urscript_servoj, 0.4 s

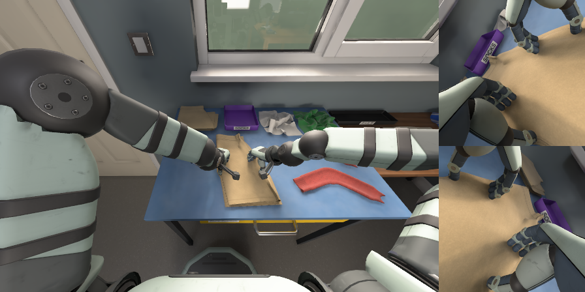R joints 130 44 48 127 40 13 -41, 460 -145 835, 0 0 -100, 89 46 0, 53, tips 13 6 104, 18 72 105, 4 71 105, -11 72 102. L joints 141 -4 41 118 27 12 5, 456 -17 835, 1 -1 -100, -94 34 -1, 53, tips 12 -6 104, 17 -71 105, 3 -71 105, -10 -72 102. Torso joints 599. Base. Head 0 49. Camera 130 -1 1329, 66 0 -75, 0 -100 0
servoj([2.2679, 0.7764, 0.8407, 2.2199, 0.7040, 0.2304, -0.7240]) # right
rq_move(89) # right
set_thumb([0.013, 0.006, 0.104]) # right
set_index([0.018, 0.072, 0.105]) # right
set_middle([0.004, 0.071, 0.105]) # right
set_ring([-0.011, 0.072, 0.102]) # right
servoj([2.4611, -0.0770, 0.7128, 2.0682, 0.4647, 0.2070, 0.0814]) # left
rq_move(89) # left
set_thumb([0.012, -0.006, 0.104]) # left
set_index([0.017, -0.071, 0.105]) # left
set_middle([0.003, -0.071, 0.105]) # left
set_ring([-0.010, -0.072, 0.102]) # left
set_torso([0.599])
set_base([0.000, 0.000, 0.0000])
set_head([0.0006, 0.8493])

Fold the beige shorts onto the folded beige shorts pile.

servoj([2.2577, 0.7698, 0.8380, 2.2131, 0.7015, 0.2291, -0.7246]) # right
rq_move(124) # right
set_thumb([0.012, 0.013, 0.104]) # right
set_index([0.017, 0.066, 0.105]) # right
set_middle([0.003, 0.066, 0.105]) # right
set_ring([-0.011, 0.067, 0.102]) # right
servoj([2.4538, -0.0787, 0.7097, 2.0634, 0.4623, 0.2029, 0.0782]) # left
rq_move(119) # left
set_thumb([0.013, -0.012, 0.105]) # left
set_index([0.018, -0.066, 0.105]) # left
set_middle([0.004, -0.066, 0.105]) # left
set_ring([-0.010, -0.067, 0.102]) # left
